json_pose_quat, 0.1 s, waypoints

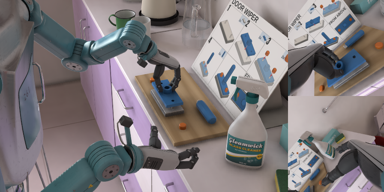R 520 -157 956, 36 91 -21, 85 -41 -33, 96, tips 15 -12 123, 21 106 124, 4 106 125. L 531 216 876, 1 -2 -100, -96 -29 0, 20, tips 15 -24 124, 22 -62 126, 4 -56 125. Base. Camera 431 -1081 1710, 2 83 -55, 100 -3 -2
{"right": {"position": [0.520, -0.157, 0.956], "rotation": [0.437, -0.709, -0.319, -0.453], "gripper": 0.096, "thumb": [0.015, -0.012, 0.123], "index": [0.021, 0.106, 0.124], "middle": [0.004, 0.106, 0.125]}, "left": {"position": [0.531, 0.216, 0.876], "rotation": [0.005, 0.804, -0.595, 0.008], "gripper": 0.020, "thumb": [0.015, -0.024, 0.124], "index": [0.022, -0.062, 0.126], "middle": [0.004, -0.056, 0.125]}, "base": [0.000, 0.000, 0.000]}

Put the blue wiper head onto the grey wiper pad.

{"left": {"position": [0.531, 0.216, 0.864], "gripper": 0.006, "thumb": [0.018, -0.043, 0.119], "index": [0.020, -0.048, 0.122], "middle": [0.004, -0.051, 0.123]}}
